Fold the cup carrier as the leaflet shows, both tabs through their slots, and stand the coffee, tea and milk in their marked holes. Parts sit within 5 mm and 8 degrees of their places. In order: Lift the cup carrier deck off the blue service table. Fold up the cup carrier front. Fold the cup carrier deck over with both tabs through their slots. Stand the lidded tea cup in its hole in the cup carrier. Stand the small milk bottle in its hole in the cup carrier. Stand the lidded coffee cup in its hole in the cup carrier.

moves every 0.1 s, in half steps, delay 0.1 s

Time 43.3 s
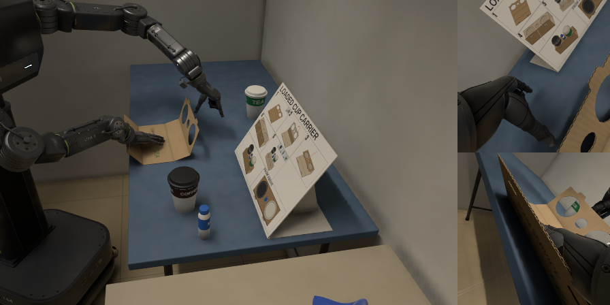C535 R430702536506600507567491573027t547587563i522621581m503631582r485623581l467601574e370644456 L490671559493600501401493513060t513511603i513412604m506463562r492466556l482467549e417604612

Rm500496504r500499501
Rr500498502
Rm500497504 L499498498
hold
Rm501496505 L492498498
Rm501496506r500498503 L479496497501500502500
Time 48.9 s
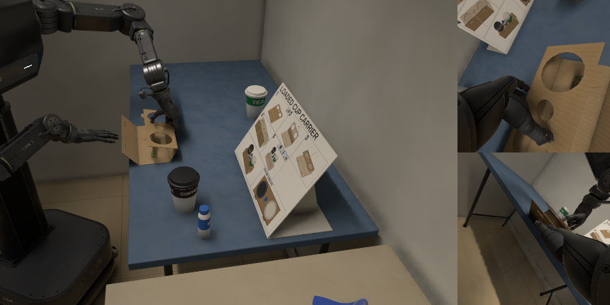C535 R391694529516598513575479563025t547587563i523620581m504629586r485622582l467601574e339656438 L449681549466593510410464526057t513507603i513412604m506463562r492466556l482467549e414606616

R540490514 L496500498
R546482515 L493500497
R548478514 L488502496499502498500
R541476511 L484502494499502496500
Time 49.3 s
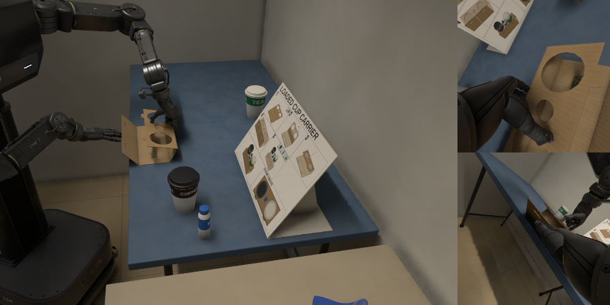C535 R396693531516598513576480561025t547587563i523620581m504629586r485622582l467601574e344656440 L449681549466593510410464526058t513507603i512410603m506463562r492466556l482467549e414606616

R532482508502502499500 L480504492498502494500t501499501
R522488505 L477504491498502494500i501501501
R513494501r499501499 L477506491
L478504493499502496500i501502501
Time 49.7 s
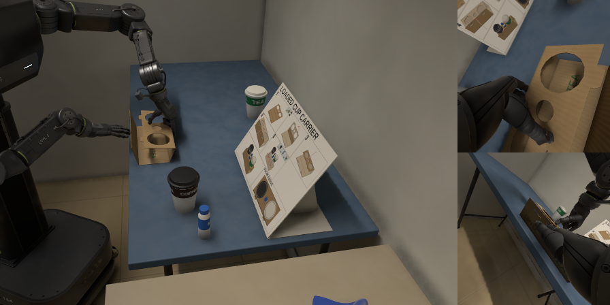C535 R402691532516598513577479561025t547587563i523620581m504629586r486621583l467601574e348655442 L447682548468594510410467527059t513508603i512409603m506463562r492466556l482467549e414606616

Rr499502498 L485504496i501502501
L489502498499502498500i501502501
L493502497
Rr499502498 L494500499500502500500
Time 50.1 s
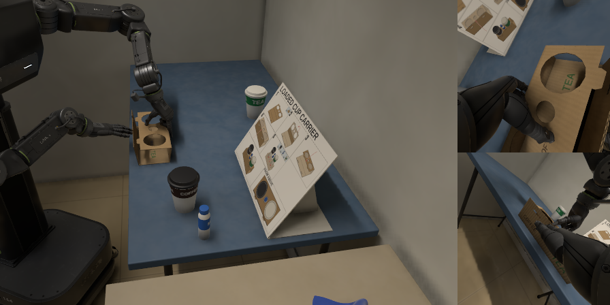C535 R403690532516598513577479561025t547587563i523620581m504628586r486621583l467601574e349655443 L445682547470595510409469528058t514508603i513411604m506463562r492466556l482467549e413607617

L496500498t500499500
hold
Rr499500500 Lt499499500
Rr499499500
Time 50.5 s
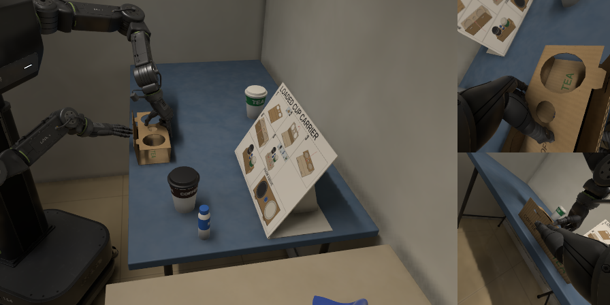C535 R403690532516598513577479561025t547587563i523620581m504628586r486622582l467601574e349655443 L444682547470595510410469529058t514507603i513411604m506463562r492466556l482467549e413607617

hold
Rr498501498 Lt499499500
Rr498503496
Rr498504496
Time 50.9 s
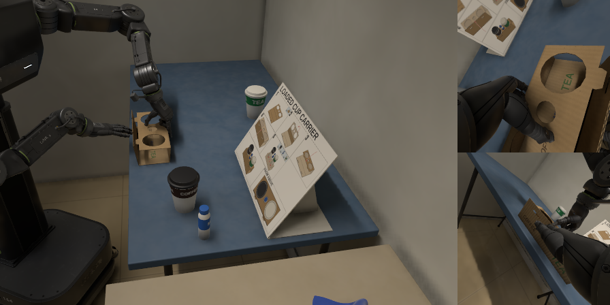C535 R403690532516598513577479561025t547587563i523620581m504628586r485620583l467602574e349655443 L444682547470595510410469529057t514507603i513411604m506463562r492466556l482467549e413607617

Lt499499500
Rr499502497
L496500498
R500498500r500499500l500499500 L494500499t499499500
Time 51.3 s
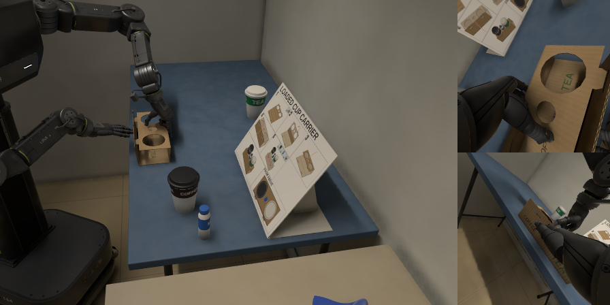C535 R403690532516598513577479561025t547587563i523620581m504628586r484622581l467602574e349655443 L444682547470595510410469529057t513507603i513411604m506463562r492466556l482467549e413607617

Rr500501497 L493500497
R503500501r500499500l500502497
R503500501r500503495
R504500499r500503494
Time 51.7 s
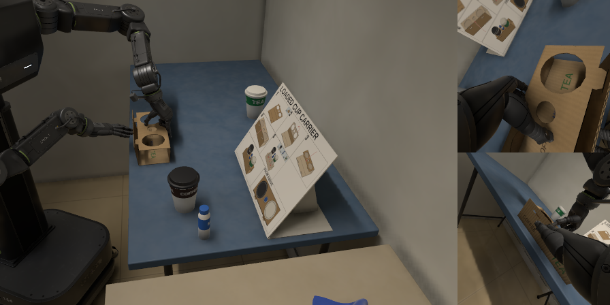C535 R403690533516598513577479560025t547587563i523620581m504628586r485620584l467600575e349655443 L444682547470595510410469529057t513507603i513411604m506463562r492466556l482467549e413607617

R504498499r500504493
Rr500503493 L497500499499502498500
L496500498499502496500
R500498500 L494502499
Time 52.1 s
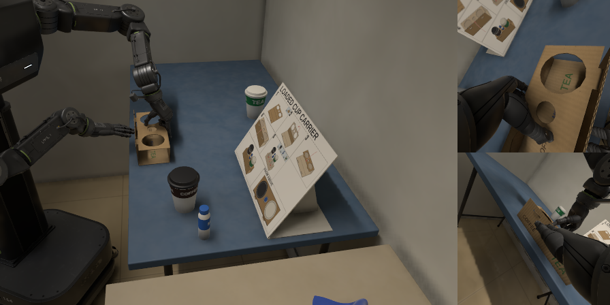C535 R404690533516598513577479560025t547587563i523620581m504628586r486622580l467601574e350654443 L444682547471595510409469529057t513507603i513411604m506463562r492466556l482467549e413607617

Rr499505492 L494502499498500494500
Rr499502498
Li500501500
Rr499501500
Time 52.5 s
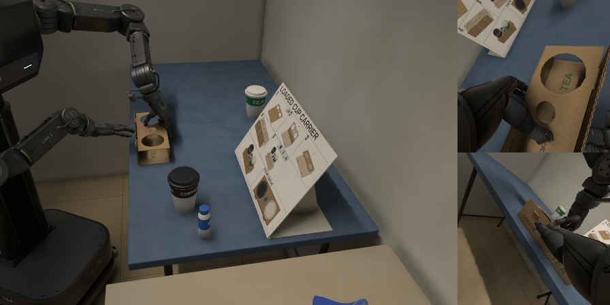C535 R404690533516598513577479560025t547587563i523620581m504628586r485623578l467602574e350654443 L444683547473596509409471529057t513507603i513411604m506463562r492466556l482467549e413607617

Rr499501500
Rr499501500 Lt499499500
Rr499500500 Li501499500
Rr499500500 Li501498499
Rr499500501l500499500
hold
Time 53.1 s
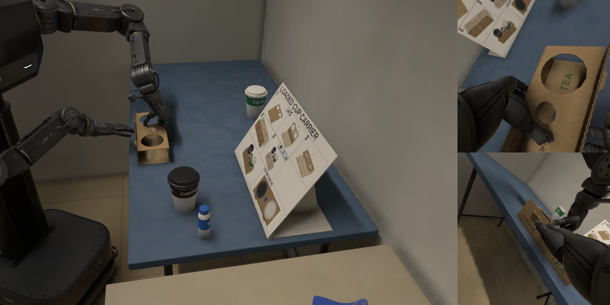C535 R404690533516598513577479560025t547587563i523620581m504628586r485623580l467602574e350654443 L444683547473596509409472529057t513508603i513412604m506463562r492466556l482467549e412607618

Rr499500501
Rl499503496 Li500498499
Rr499499501
hold
R499500498498500501500
R497500499r499499501 L497500499i500497499
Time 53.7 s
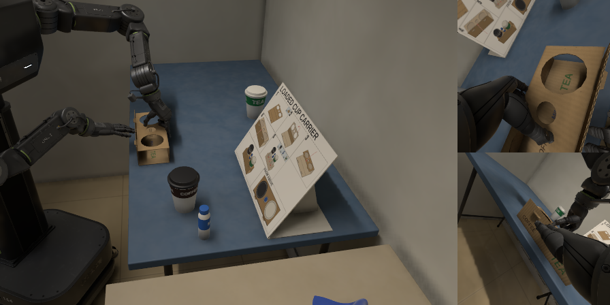C535 R404690533517598513577479560025t547587563i523620581m504628586r485622581l467601575e350654443 L444683547473596509409472529057t513508603i513412604m506463562r492466556l482467549e412607618

hold
L496498498
Li501500500
R502500499 L496498498i500501500
hold
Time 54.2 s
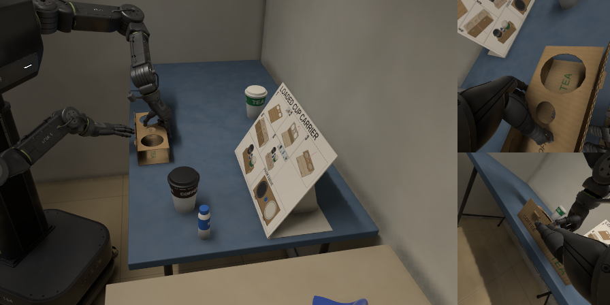C535 R404690533516598513577479561025t547587563i523620581m504628586r484621582l467601574e350654443 L443683546473596509409471530058t513507603i513410603m506463562r492466556l482467549e412607618

R500498500
R489498498 L498500501t501500500
R478498495 L501500502
R471500493500502500500r501500500 L503500501
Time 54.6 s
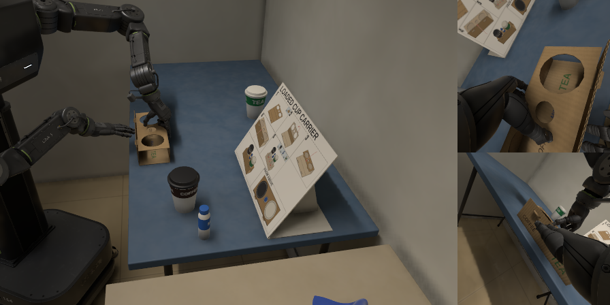C535 R404690533516598513577479561025t547587563i523620581m504628586r484621583l467601574e350654443 L443683546473596509409472530057t512507603i513410603m506463562r492466556l482467549e412607618

R472500494r501501499
R479500497r500501500
L500498500
R493498497r500501499 Lt501499500
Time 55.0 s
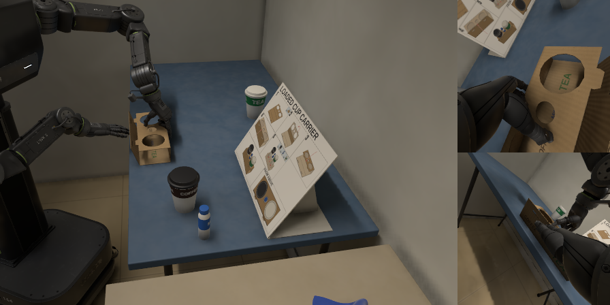C535 R400690532516598513577479560025t547587563i523620581m504628586r485621583l467601574e347655442 L444683547473596509409472530058t513507603i513410603m506463562r492466556l482467549e412607618

Rr500499501
Rr500497503
Rr500502497 Lt501500500
Rr500503496
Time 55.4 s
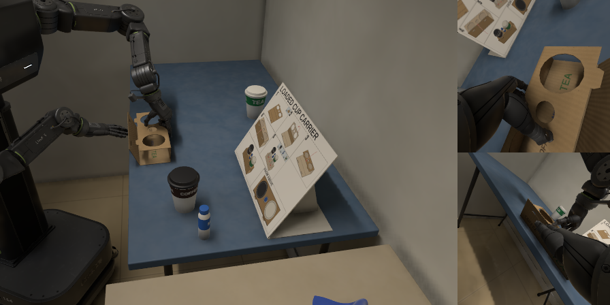C535 R400690532516598513577480560025t547587563i523620581m504628586r486618587l467601574e347655442 L444683547473596509409472530057t513507603i513410603m506463562r492466556l482467549e412607618

Rm500501499
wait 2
Rm499501499
R500500500
R503500501 L496500498
R506500501m499501498
R511498502
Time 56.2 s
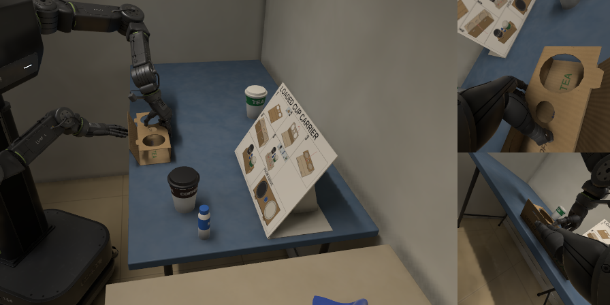C535 R400690532516598513577480560025t547587563i523620581m504629586r486619585l467602574e347655442 L444683547473596509409472530057t513507603i513410603m506463562r492466556l482467549e412607618

R514498503 L494498499
R516498502
R513500501m499502499 Li500501501
R508500502 Lt501500500
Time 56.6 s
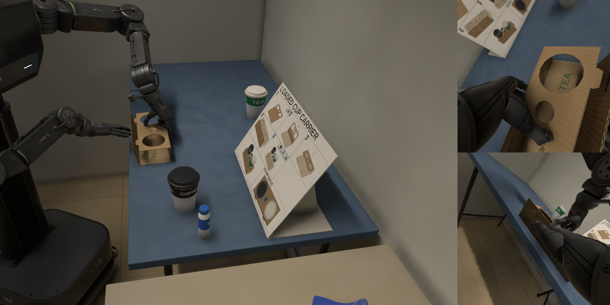C535 R402690532516598513577479560025t547587563i523620581m504629585r486619585l467602574e348655443 L444683547473596509409472530057t513507603i513410603m506463562r492466556l482467549e412607618

R507498503m499500500
R506498501m500499501l500499500
R506498501 Li500503501
Rm500500499
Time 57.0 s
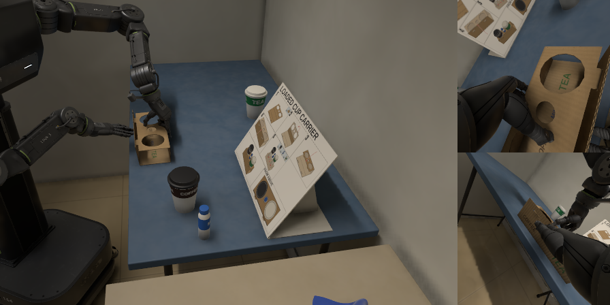C535 R404690533516598513577479560025t547587563i523620581m504629586r486619585l467601574e349655444 L444682547473596509409472530058t514507603i513410603m506463562r492466556l482467549e412607618

R503500501m499501499l499503496
Rm499501499
hold
Rm499501499
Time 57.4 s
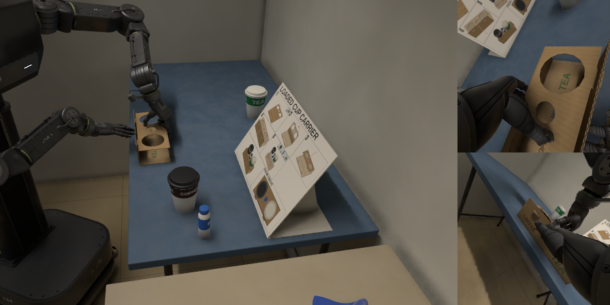C535 R405690533516598513577479560025t547587563i523620581m504629586r486619585l467600575e350655444 L444683547473596509409472530057t514507603i513411604m506463562r492466556l482467549e412607618

Lt500499500
Rm499501498
Li501501500
Rm499502498
Rm499500499
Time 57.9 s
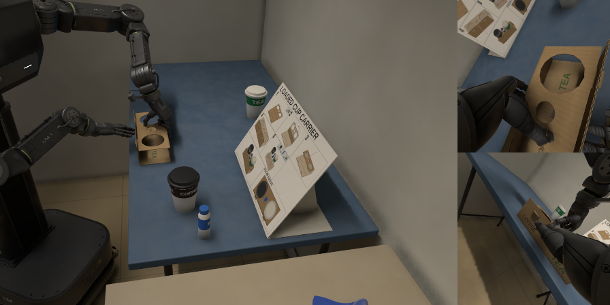C535 R405690533516598513577479560025t547587563i523620581m504629585r486619585l467601574e350655444 L444683547473596509409472530057t514507602i513412604m506463562r492466556l482467549e412607618

Rm499500500l500502497 Li500501500
Li500503501
Rm499500500 Li500504501
Li500505501
Li500505501
R502500499m499500500 L494498499501500497500i500506502
R504500499 Li500507502
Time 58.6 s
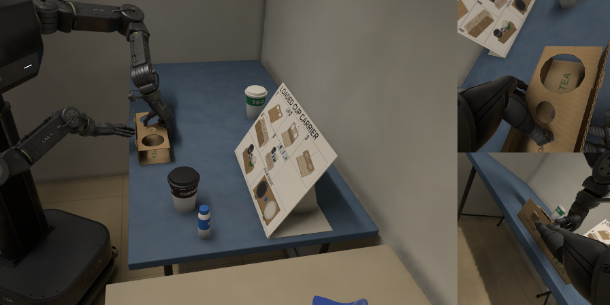C535 R405690533516598513577479560025t547587563i523620581m504629585r486619585l467601574e350655444 L444683547473596509409472530056t514507602i513414604m506463562r492466556l482467549e412607618

R507498500m499500501 L492498498501498497500i500508502
R506498501 L492498498499498498500
R506500501m497500500 Li501508502
Rr499503496 L494498499499500498500i501509502
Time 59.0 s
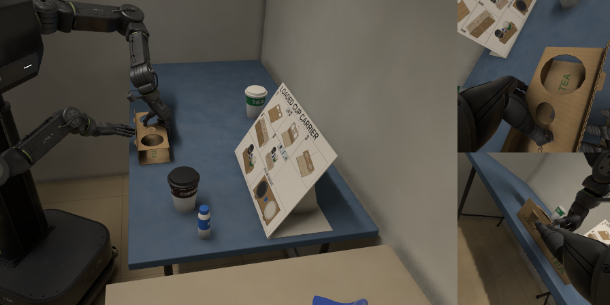C535 R405690533517598513577479560025t547587563i523620581m506628587r486619585l467601574e350655444 L443682547474596509408473529055t513507602i512415605m506463562r492466556l482467549e412607618

Rm495501499 Lt501500500
Rm495502498r498504494
Rr498504494 Lt502500500i502510502
Rm495502497r497504494
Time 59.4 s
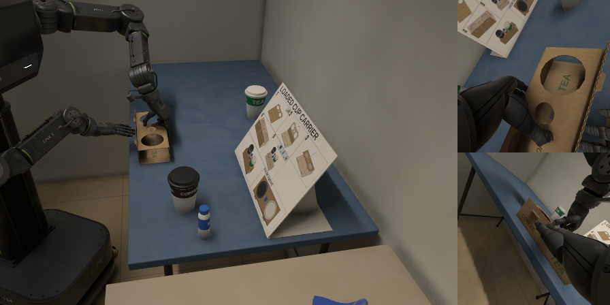C535 R406690533517598513577479560024t547587563i523620581m505627588r487619586l467601574e350655444 L443682547475596508408474529055t513507602i512415605m506463562r492466556l482467549e412607618

Rm495502497r497504493
R502498499m495502496r497504493
Rr497504492
Rm496503495 Lt502500500
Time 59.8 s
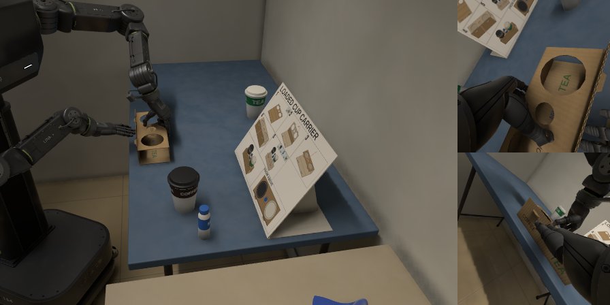C535 R406690533517598513577479561024t547587563i523620581m504627588r487619585l467602574e350655444 L443682547475596508408474529055t514507602i512415605m506463562r492466556l482467549e412607618

Rm497503494r496504492l500499500
Rm498503494r496505492 Li502510502
Rm498503494r496506491
Rm498504493r496503496l499503496
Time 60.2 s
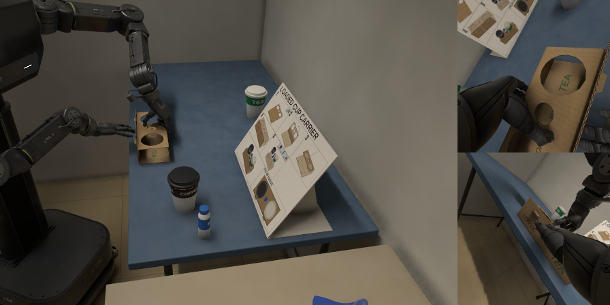C535 R406690533517598513577479561024t547587563i523620581m502628587r486621580l467600576e350655444 L443682547475596508408474529056t514507602i513415605m506463562r492466556l482467549e412607618

Rm498504492r496503498
R499498498m499505491
R496498498m499505490r495502499
R488498496m499503493 L496500498
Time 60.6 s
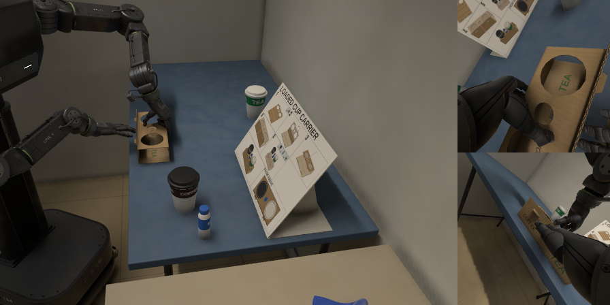C535 R406690533517598513577479561025t547587563i523620581m503629584r486622580l467601575e350655444 L443682547475596508408474529056t514508602i513415605m506463562r492466556l482467549e412607618

R479498494m499503494e494500492 L499500498
R477498494r496501499
R479498494m500501499 Li501507502
R485500496m501499504r499501500
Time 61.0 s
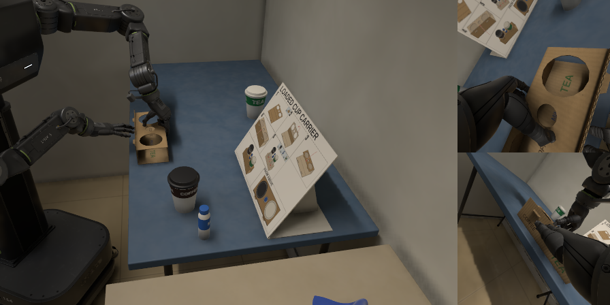C535 R403690533517598513577479560027t547587563i523620581m502632577r482623580l467601574e349655443 L443682547475596508408473529054t516508602i514420606m506463562r492466556l482467549e412607618

R489500498m502497507r501500501l500502497
Rr503498503 Li500501500
Rm501498504r503498502 Li499499500
R497498499m500498504r502499501 Lt501499501i499498499
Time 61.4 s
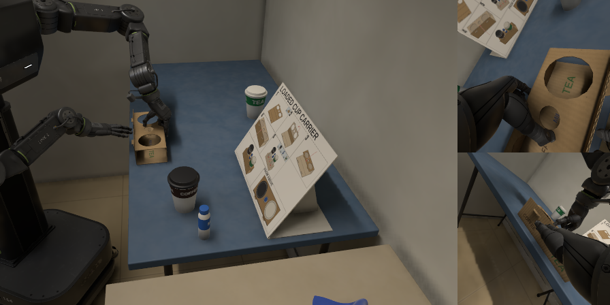C535 R402690532516598513577479560026t547587563i523620581m504631582r483623580l467601574e348655443 L444682547475596508408473529052t516508602i514423607m506463562r492466556l482467549e412607618

Rm500499502 Lt502499501i499493499
Li499490497
Lt501499500i499491498
Lt501499500
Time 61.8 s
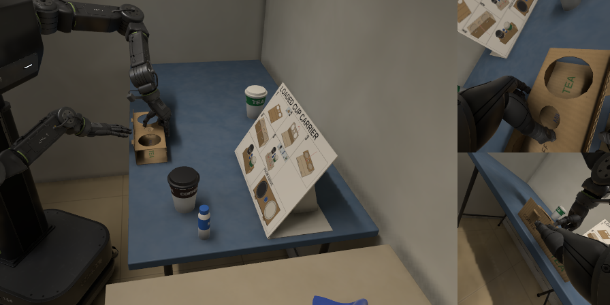C535 R402690532516598513577479560025t547587563i523620581m504629585r485622581l467601574e348655443 L444682547475596508408473529055t517508603i513416605m506463562r492466556l482467549e412607618

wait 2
Lt501499501
Lt500499501
Lt499498500
hold
Lt499499500
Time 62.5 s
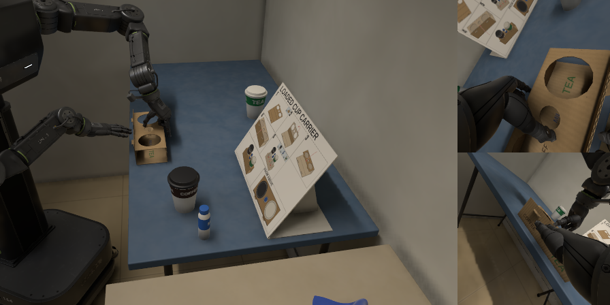C535 R402690532516598513577479560025t547587563i523620581m504629585r485622581l467601574e348655443 L444682547475596508408473529057t516507603i513411604m506463562r492466556l482467549e412607618

hold
Lt499499500
hold
hold
Lt498499500
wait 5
Lt498499501
hold
hold
Lt498498500
hold
R495496496500498500500 L500498500
R488488486500494500500 L506494501
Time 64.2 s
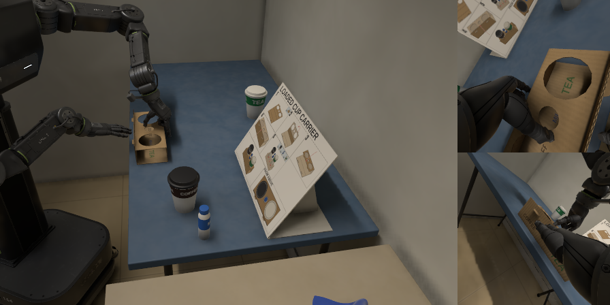C535 R402690532516598513577479560025t547587563i523620581m504629585r485622581l467601574e348655443 L444682547475596508408473529057t514507603i513411604m506463562r492466556l482467549e412607618

R478476471500490500500 L511480502e503486501
R469462449500484500500 L517458503e502478503
R468450426500482500500 L518432502t500503501e502468506
R475444404500482500500 L517406503t500504501
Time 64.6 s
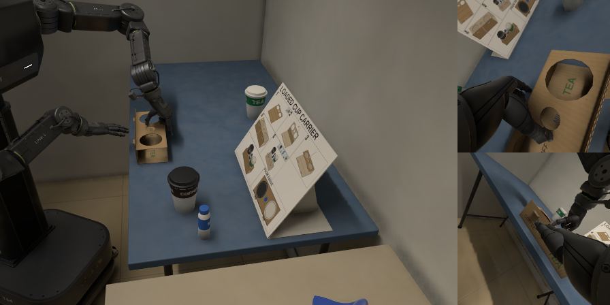C535 R399687529516598513575480563025t547587563i523620581m504629585r485622581l467601574e347653438 L445680547475596508408473529056t513506603i513411604m506463562r492466556l482467549e412606618

R489442385500484500500 L513398501t500504500
R506444371 L510408501
R519446363 L506434501
R529446359e464386399 L502460499
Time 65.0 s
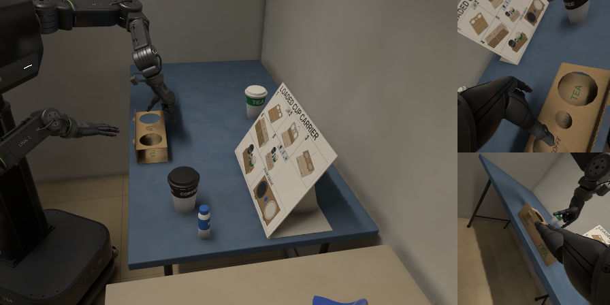C535 R397678510515598515568479570025t547587563i523620581m504629585r485622581l467601574e343637417 L448664547475597508408474529060t513510603i513411604m506463562r492466556l482467549e411599621

R533450361
R532454371
R528460390
R521468416 L498498501
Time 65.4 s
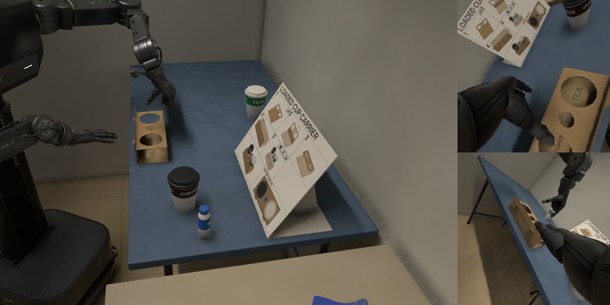C535 R401671491514598515568479571025t547587563i523620581m504629585r485622581l467601574e338624406 L448661547475596508408474529061t513510603i513411604m506463562r492466556l482467549e411599621

R513478443
R507488467
hold
hold
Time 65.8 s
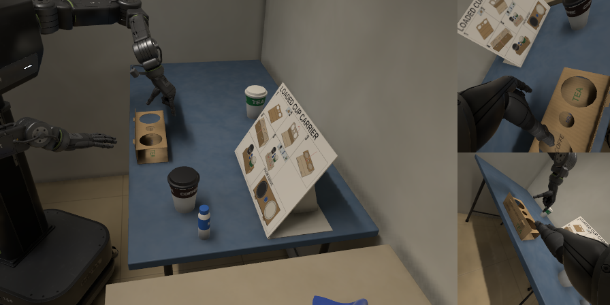C535 R404667480514598515568479570025t547587563i523620581m504629585r485622581l467601574e334616402 L448661547475596508408474529061t513510603i513411604m506463562r492466556l482467549e411599621

hold
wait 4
R498500504
hold
hold
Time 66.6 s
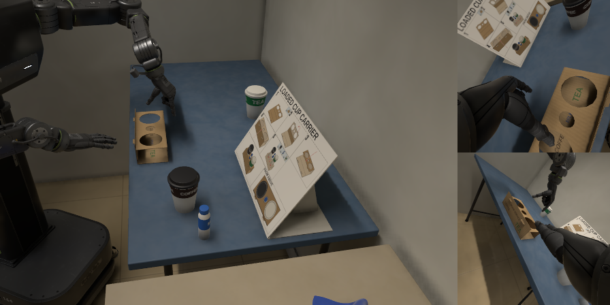C535 R404667480514598515568479570025t547587563i523620581m504629585r485622581l467601574e333616402 L448661547475596508408474529061t513510603i513411604m506463562r492466556l482467549e411599621

hold
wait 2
Lt500501499i500497499m500500501
Lt500507497i502491496m499495514r500501505l500500502
Lt500514492i503484491m498471532r498488530l501500517
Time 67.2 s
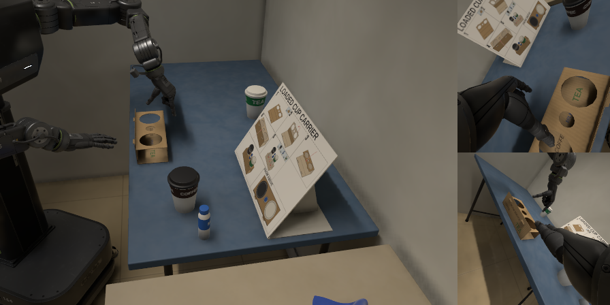C535 R404667480514598515568479570025t547587563i523620581m504629585r485622581l467601574e334616402 L448661547475596508408474529063t512512603i513409603m506463564r492466556l482467549e411599621

Lt499517488i504484489m498445530r497452541l497478537
Lt500514489i503486489m499436512r496427524l491443529
Lm500458497r499442503l492434504
Li501496496m500480494r501472492l494455486
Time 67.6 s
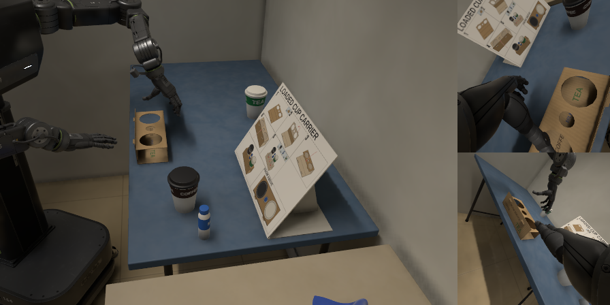C535 R404667480514598515568479570025t547587563i523620581m504629585r485622581l467601574e334616402 L448661547475596508408474529081t512530591i517392592m503403596r488409597l476428589e411599621

Lm500491496r502488493l501482487
Ll501493492
L507498507496496498500l501495494
L518498517489492495500
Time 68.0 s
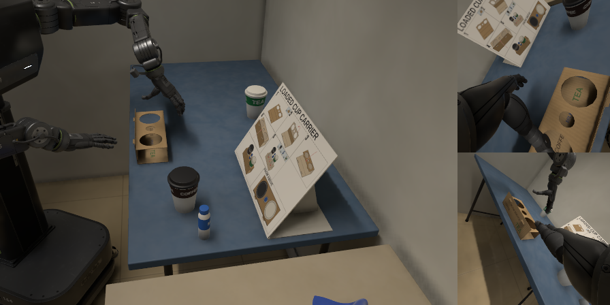C535 R404667480514598515568479570025t547587563i523620581m504629585r485622581l467601574e334616402 L448661547475596508408474529081t513531589i517390590m503389591r490390588l475397572e411599621

L540496538476486489500
L562494557465478483500
L585492578452470479500
L598492591445464474500
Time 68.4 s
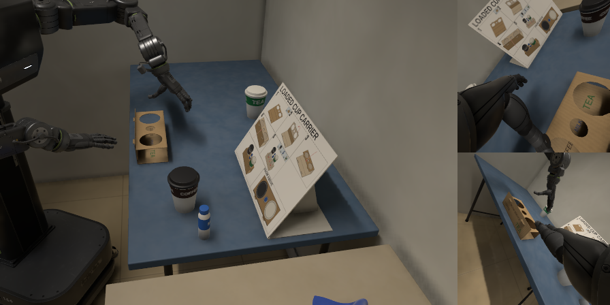C535 R404667480514598515568479570025t547587563i523620581m504629585r485622581l467601574e334616402 L455661552480598494405482524081t513531589i517390590m503389591r490389588l474394569e407599625

L608492599440460470500
L612492604439458469500
L613492605436458468500
L613492605436458468500
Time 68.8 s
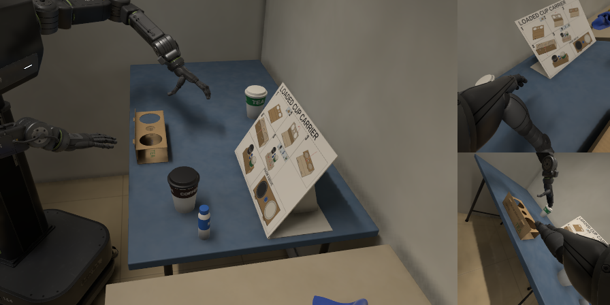C535 R404667480514598515568479570025t547587563i523620581m504629585r485622581l467601574e334616402 L476660568501590457400503503081t513531589i517390590m503389591r490389588l474394569e397599634

L613494605436458468500
L613494602437458467500
L608496599439460469500e521546477
L602496593441462469500e527556468
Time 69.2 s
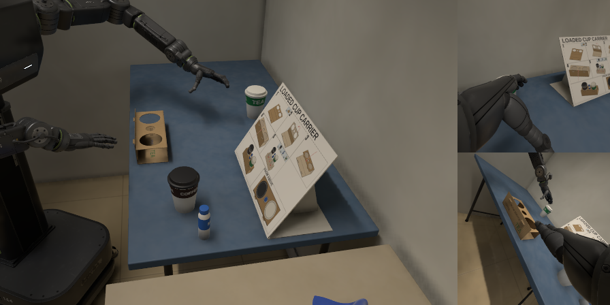C535 R404667480514598515568479570025t547587563i523620581m504629585r485622581l467601574e334616402 L492658580523572435403514482081t513531589i517390590m503389591r490389588l474394569e397601634

L586498580450468475500
L566498560462474482500
L543498539475482488500
L522498519
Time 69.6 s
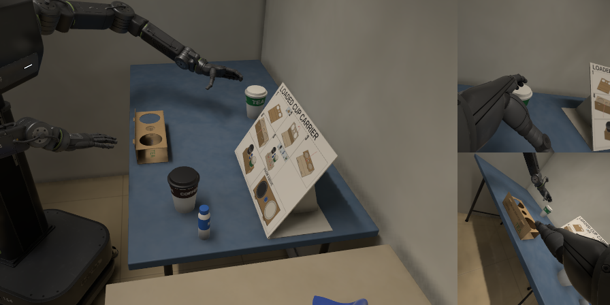C535 R404667480514598515568480570025t547587563i523620581m504629585r485622581l467601574e334616402 L506657592542550424409518462081t513531589i517390590m503389591r490389588l474394569e401608630

hold
hold
hold
hold
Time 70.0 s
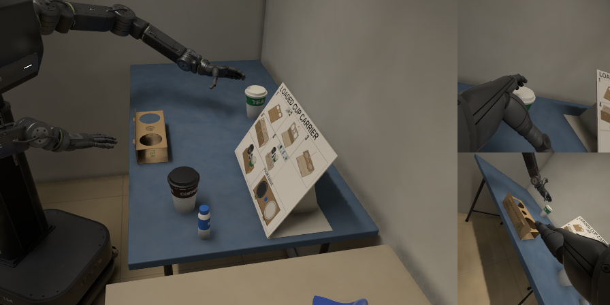C535 R404667480514598515568479570025t547587563i523620581m504629585r485622581l467601574e334616402 L508657593545546423411519459081t513531589i517390590m503389591r490389588l474394569e402610628

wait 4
L496496498
hold
hold
hold
B502500501
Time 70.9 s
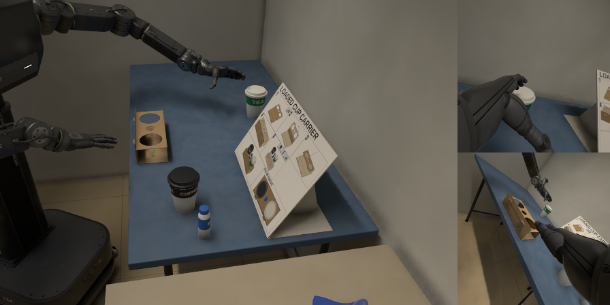C535 R404667480514598515568480570025t547587563i523620581m504629585r485622581l467601574e334616402 L508657593545546423411519458081t513531589i517390590m503389591r490389588l474394569e402610628

B509499506
B521498515
L502502496 B533497524
B543496530
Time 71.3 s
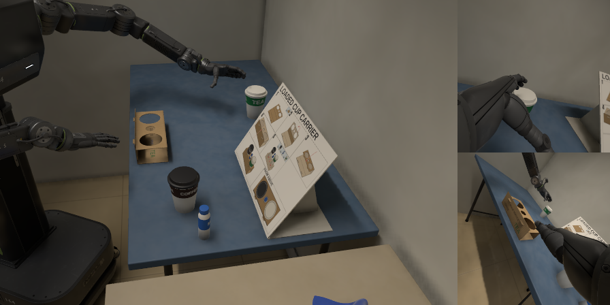C535 R408667480514598515567479572025t547587563i523620581m504629585r485622581l467601574e340616400 L509656595547545424412519457081t513531589i517390590m503389591r490389588l474394569e404610628

B550496534
B552496536
B550496535
B544497531
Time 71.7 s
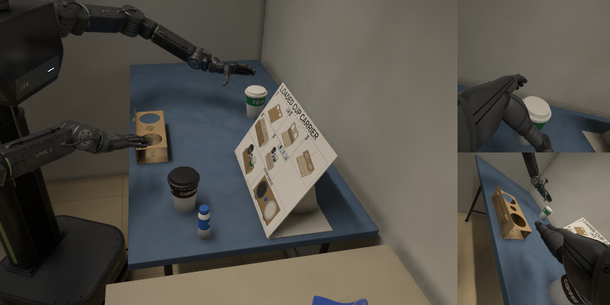C535 R434668481512598517559480578025t547587563i523620581m504629585r485622581l467601574e378616394 L523658606555546430417518447081t513531589i517390590m503389591r490389588l474394569e414610627

B535498525
B523498517
B511499507
hold
